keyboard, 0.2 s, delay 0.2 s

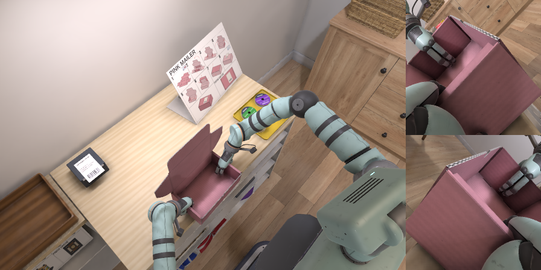R 74 1116 535, 0 100 0, -68 -1 -73, 21, tips 13 22 105, 18 56 105, 4 56 105. L -82 1103 355, -1 100 1, -62 0 -78, 5, tips 14 -34 101, 17 -50 104, 3 -52 104. Base. Camera 1131, -1 84 54, 100 2 0

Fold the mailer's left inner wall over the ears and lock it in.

L> f4 x5 thumb -1 6 4 index 0 -4 2 middle 0 -1 1
